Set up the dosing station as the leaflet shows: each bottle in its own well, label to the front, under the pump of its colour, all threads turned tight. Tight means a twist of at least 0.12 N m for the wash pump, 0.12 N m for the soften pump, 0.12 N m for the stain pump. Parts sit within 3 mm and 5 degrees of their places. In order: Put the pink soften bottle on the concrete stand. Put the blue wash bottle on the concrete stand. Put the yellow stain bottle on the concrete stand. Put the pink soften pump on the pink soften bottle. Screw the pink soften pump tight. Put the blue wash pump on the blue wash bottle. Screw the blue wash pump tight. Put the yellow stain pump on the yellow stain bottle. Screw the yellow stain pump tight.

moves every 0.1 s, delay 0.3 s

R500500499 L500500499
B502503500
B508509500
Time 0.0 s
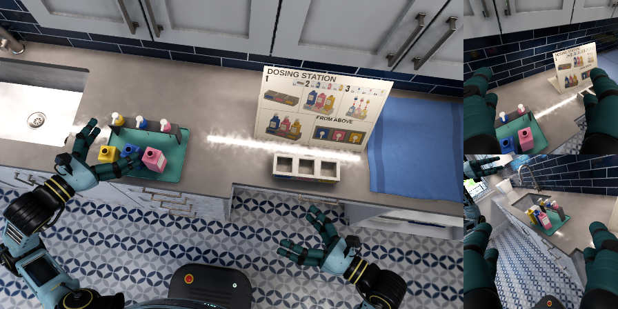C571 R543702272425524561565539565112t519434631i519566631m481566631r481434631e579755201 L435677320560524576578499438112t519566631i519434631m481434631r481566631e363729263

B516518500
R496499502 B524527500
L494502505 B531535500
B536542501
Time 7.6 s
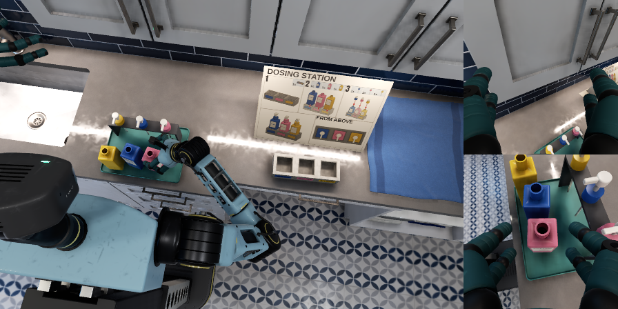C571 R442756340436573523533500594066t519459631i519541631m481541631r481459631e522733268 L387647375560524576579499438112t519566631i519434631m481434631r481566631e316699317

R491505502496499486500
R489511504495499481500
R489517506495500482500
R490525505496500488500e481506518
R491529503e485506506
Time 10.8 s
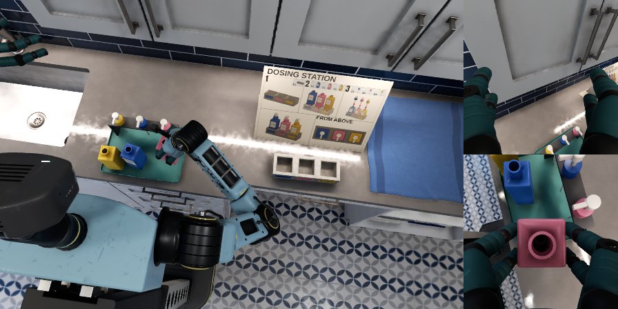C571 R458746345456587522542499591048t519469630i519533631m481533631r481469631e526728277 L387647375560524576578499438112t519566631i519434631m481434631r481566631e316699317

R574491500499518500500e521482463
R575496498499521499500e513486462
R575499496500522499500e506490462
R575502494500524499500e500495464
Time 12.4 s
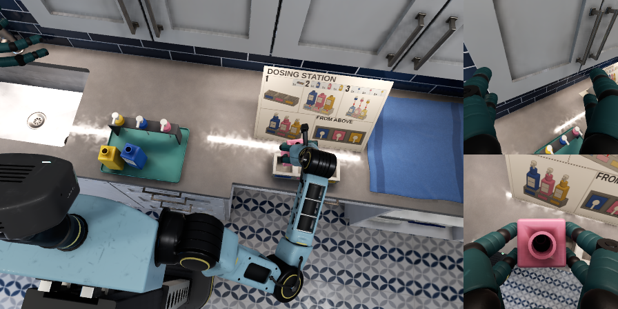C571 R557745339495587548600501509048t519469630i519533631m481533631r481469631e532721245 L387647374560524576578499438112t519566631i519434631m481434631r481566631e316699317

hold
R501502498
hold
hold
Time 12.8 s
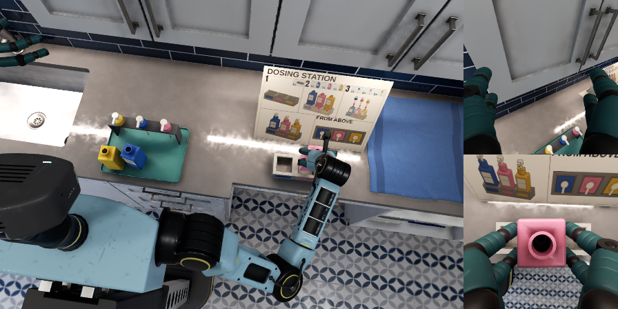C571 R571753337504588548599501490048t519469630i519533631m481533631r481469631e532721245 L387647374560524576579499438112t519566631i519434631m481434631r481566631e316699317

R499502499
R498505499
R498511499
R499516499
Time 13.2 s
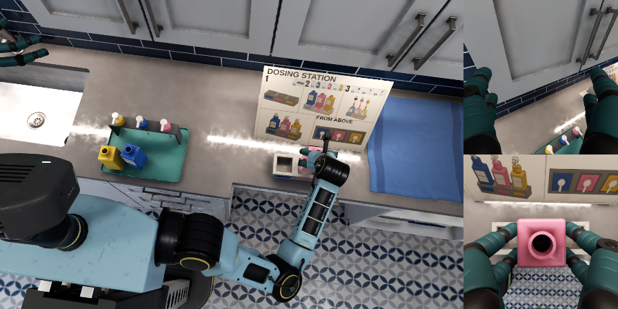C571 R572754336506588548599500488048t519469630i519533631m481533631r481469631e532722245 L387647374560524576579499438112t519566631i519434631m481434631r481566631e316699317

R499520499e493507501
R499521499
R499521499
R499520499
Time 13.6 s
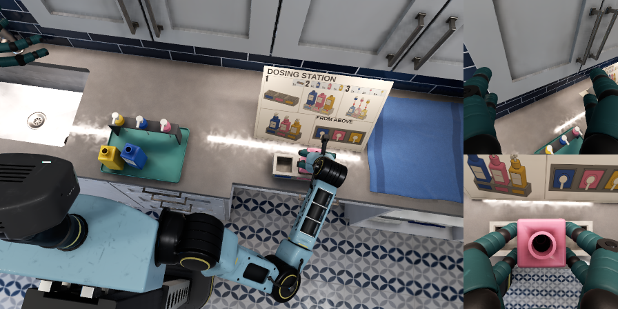C571 R571759336506588548599500488048t519469630i519533631m481533631r481469631e531722244 L387647375560524576579499438112t519566631i519434631m481434631r481566631e316699317

R499517499
R499514499
R499509499
hold
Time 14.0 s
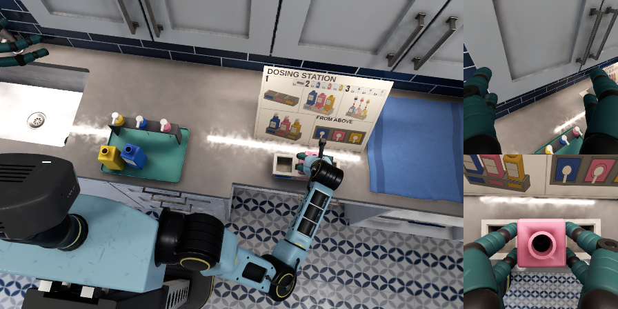C571 R571766337506588548599500488048t519469630i519533631m481533631r481469631e529724245 L387647375560524576579499438112t519566631i519434631m481434631r481566631e316699317

hold
hold
hold
Rt500514497i500476493m500476493r500522494
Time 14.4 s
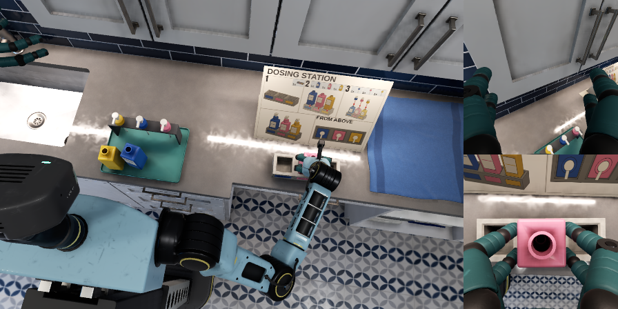C571 R571769337506588548599499488048t519469630i519533631m481533631r481469631e528725245 L387647374560524576579499438112t519566631i519434631m481434631r481566631e316699317

Rt500505500i500491499m500492499r500508499
Rt500499500i500501500m500501500r500499500
Rt500497500i500503500m500503500r500497500
Rt500496500i500505500m500505500r500496500
Rt500495500i500505500m500505500r500494500
Ri500503500r500496500
Rm500501500
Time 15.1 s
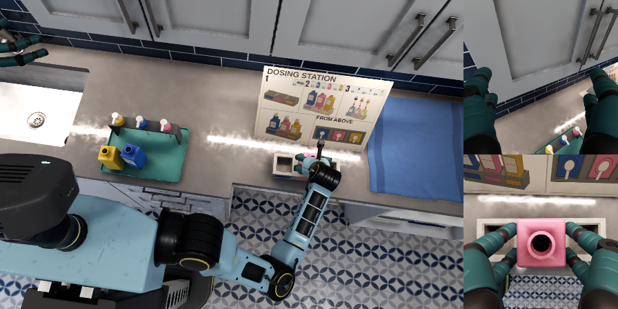C571 R571769337506588548599500488053t519466631i519535631m481535631r481466631e528725245 L387647374560524576579499438112t519566631i519434631m481434631r481566631e316699317

R499496498
R499484495
R498470491
R496462489500502501500e502495492
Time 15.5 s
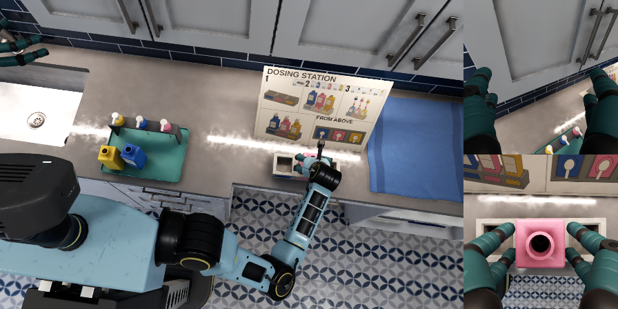C571 R571769337506588548599500488061t519462631i519539631m481539631r481462631e528725245 L387647375560524576579499438112t519566631i519434631m481434631r481566631e316699317

R490460489499504503500e502497494
R475460491497510509500e501499498
R459461493494517514500e501500502
R443465497492523518500e499503509
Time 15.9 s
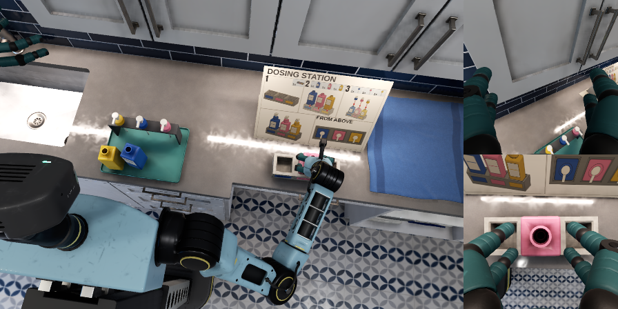C571 R571760334506588548599500487061t519462631i519539631m481539631r481462631e529723242 L387647374560524576579499438112t519566631i519434631m481434631r481566631e316699317

R432472501490526520500e499507516
R426481506489526521500e505502517
R424488510490525520500e514494516
R424495513490524519500e520487517
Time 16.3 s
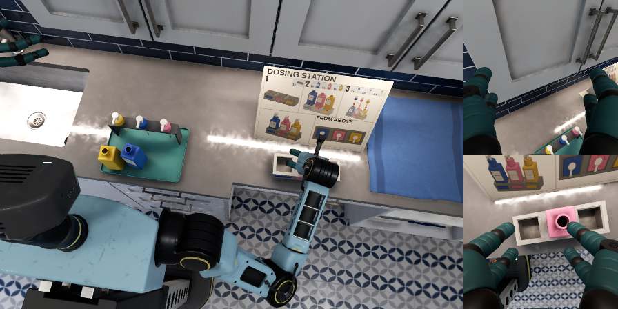C571 R559748332502590543595512470061t519462631i519539631m481539631r481462631e528724242 L387647374560524576579499438112t519566631i519434631m481434631r481566631e316699317

R423499514491523518500e519488522
R423501514491523517500e511496529
R423502514492522516500e507499534
R423504513492522516500e497507538
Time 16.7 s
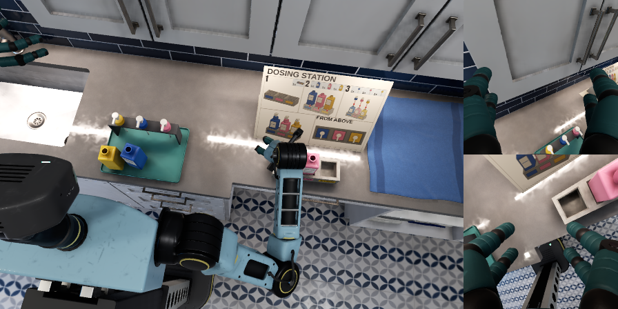C571 R533743335493594532576526441061t519462631i519539631m481539631r481462631e532723248 L387647375560524576579499438112t519566631i519434631m481434631r481566631e316699317

R422504512492522515500e492510539
R422504510493521515500e484515539
R422504508494521514500e476518538
R422504506494521514500e474518535
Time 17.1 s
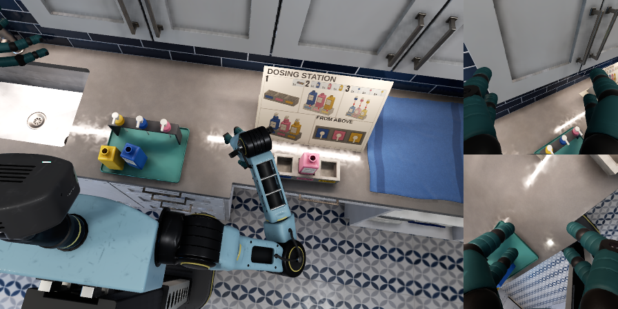C571 R506744341484595526551531420061t519462631i519539631m481539631r481462631e535722259 L387647375560524576579499438112t519566631i519434631m481434631r481566631e316698317

R421504504495521513500e468518533
R421504501495521513500e468515530
R420503499496521513500e468513528
R421504497496521513500e466511526
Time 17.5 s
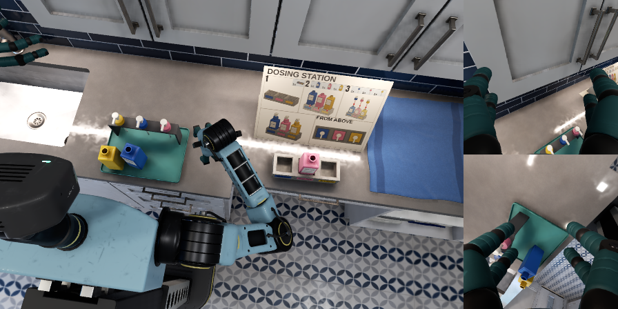C571 R479746344475594524523529407061t519462631i519539631m481539631r481462631e528728272 L387647375560524576579499438112t519566631i519434631m481434631r481566631e316698317

R422505495496520512500e465509525
R424508494497519512500e461510519
R429511494497518511500e465507517
R443516496498514509500e472506510
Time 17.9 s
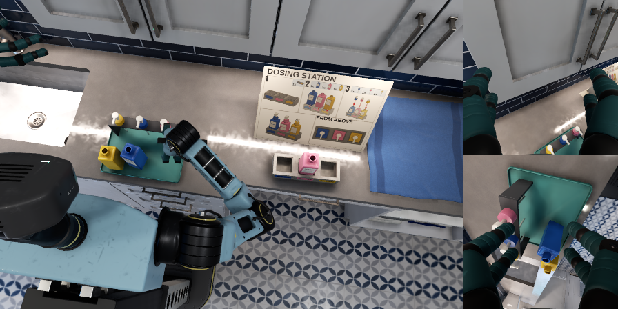C571 R451748345468591526494525403061t519462631i519539631m481539631r481462631e517733283 L387647375560524576579499438112t519566631i519434631m481434631r481566631e316698317

R459519498499509507500
R478514499500505504500
R491507498
hold
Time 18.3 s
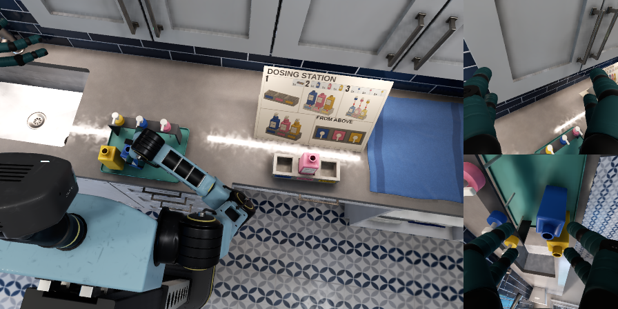C571 R424753344463588530469519407061t519462631i519539631m481539631r481462631e502736290 L386648375560524576579499438112t519566631i519434631m481434631r481566631e316698317

R500500498500500501500
R500500499
R500502500499500501500t500497500i500503500m500503500r500497500
R499511503493500503500
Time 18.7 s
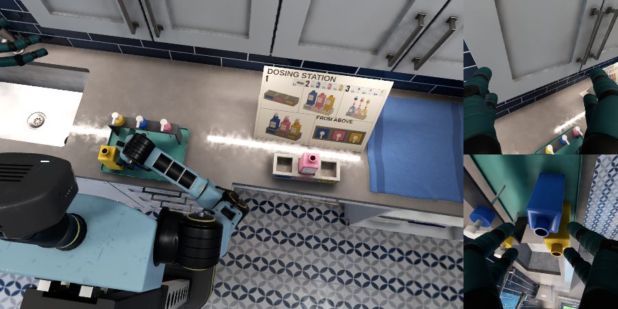C571 R420755344462587531465518408061t519462631i519539631m481539631r481462631e501736289 L387647375560524576579499438112t519566631i519434631m481434631r481566631e316698317

R498522505487500505500
R496531506486500506500
R494533505490500504500
R494530503495500502500
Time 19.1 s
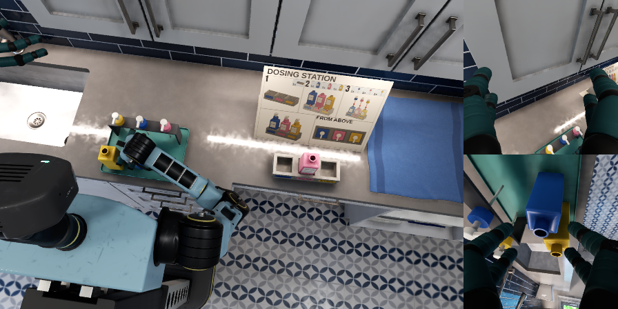C571 R420757345461587529465515407065t519460631i519540631m481540631r481460631e501737289 L387647375560524576579499438112t519566631i519434631m481434631r481566631e316699317

R495523501498500501500
R498514499
hold
hold
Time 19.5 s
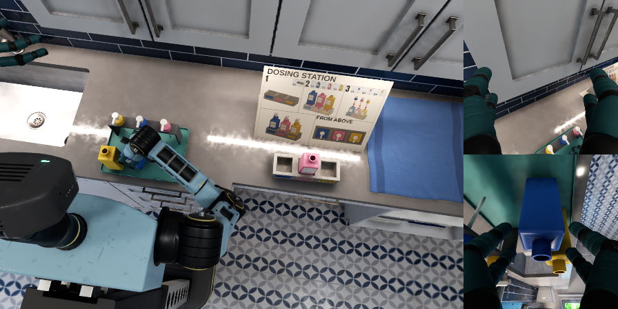C571 R417769347456588516465500406066t519459631i519541631m481541631r481459631e498737289 L387648375560524576579499438112t519566631i519434631m481434631r481566631e316698317

hold
hold
Rt500507500i500494500m500494500r500506500
Rt500513500i500488500m500488500r500512500
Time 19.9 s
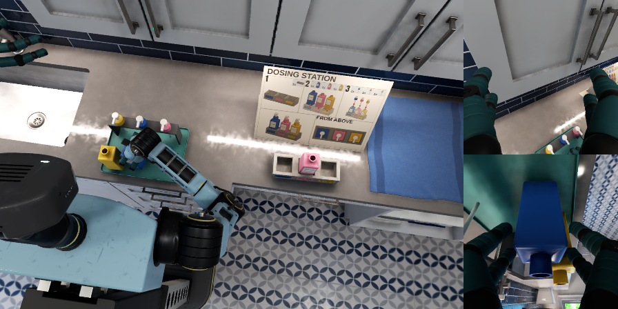C571 R417771347456588516465500406066t519459631i519541631m481541631r481459631e498737288 L387647375560524576579499438112t519566631i519434631m481434631r481566631e316698317

Rt500512500r500512500
Rt500512500i500488500m500488500r500512500
Rt500503499i500494499m500495499r500504499
Rt500510498i500482496m500482496r500515497
Rt500518495i500471491m500471491r500526492
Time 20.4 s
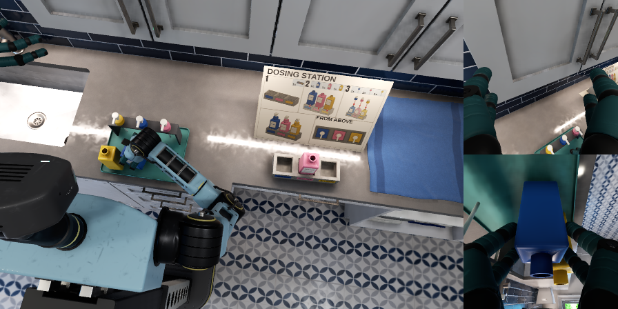C571 R417771347456588516465500406050t519468631i519534631m481534631r481467631e498737288 L387648375560524576579499438112t519566631i519434631m481434631r481566631e316699317

Rt500521494i500468490m500469490r500530490
R501497499i500470490
R502486499
R505472499500499500500
R515460499500498500500t500519495
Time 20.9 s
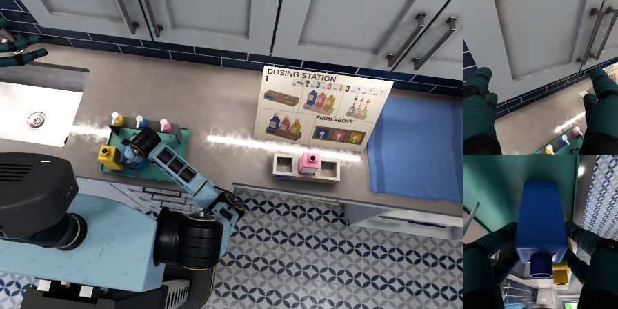C571 R417771347456588516465500406048t519469631i519533631m481532631r481468631e498737288 L387648375560524576579499438112t519566631i519434631m481434631r481566631e316699317

R527454499501497500500
R541451499501495500500
R552452499501494500500
R560455499500493500500
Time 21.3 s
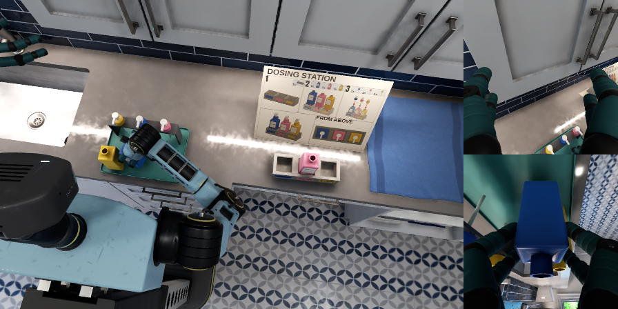C571 R419764347456588516466500406048t519469631i519533631m481532631r481468631e499736290 L387647375560524576579499438112t519566631i519434631m481434631r481566631e316699317

R564460498500493500500e537486496
R568468496500494500500e538486488
R571475495500494500500e540485481
R574484494500495499500e541483475
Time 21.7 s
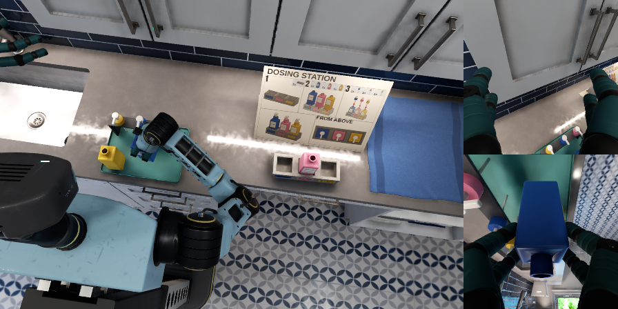C571 R438745347454588514472501404048t519469631i519533631m481532631r481468631e513731291 L387647375560524576578499438112t519566631i519434631m481434631r481566631e316699317

R576490494500495499500e546475471
R577496494499496499500e547469467
R577500495499496499500e542469465
R577503495e532473466
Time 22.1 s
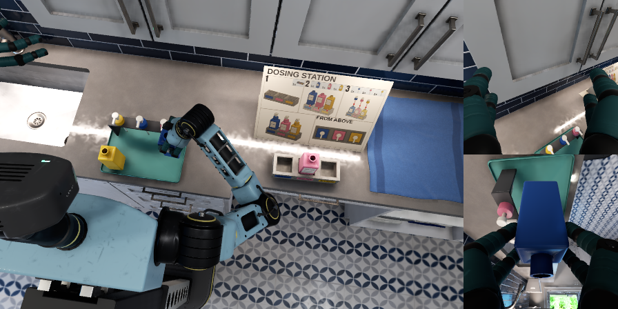C571 R462737345453588511479502402048t519469631i519533631m481532631r481468631e528725283 L387647375560524576578499438112t519566631i519434631m481434631r481566631e316699317

R576506495500497500500e524478468
R576508495e518481472
R576510495500498499500e513483478
R576511495
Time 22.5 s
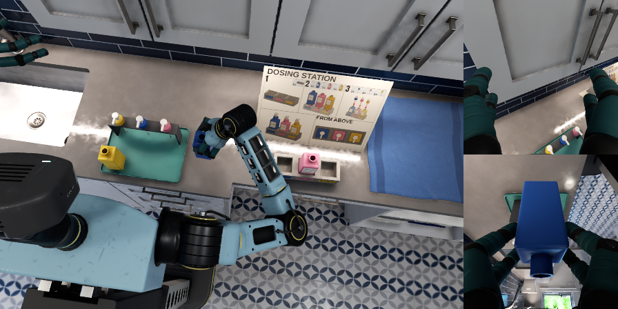C571 R489737343453588509483501401048t519469631i519533631m481532631r481468631e540715270 L387647375560524576578499438112t519566631i519434631m481434631r481566631e316699317

R575513495499498499500
R575514495499498499500
R575515495
R572518495500499498500
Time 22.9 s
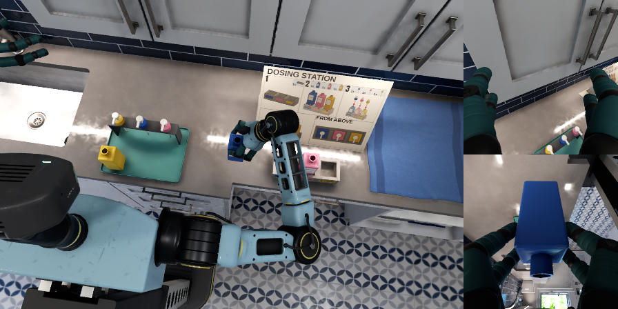C571 R512740342452588508485501401048t519469631i519533631m481532631r481468631e544711264 L387647374560524576578499438112t519566631i519434631m481434631r481566631e316699317

R566522495500499498500e503494511
R551525495
R534526496
R517519497
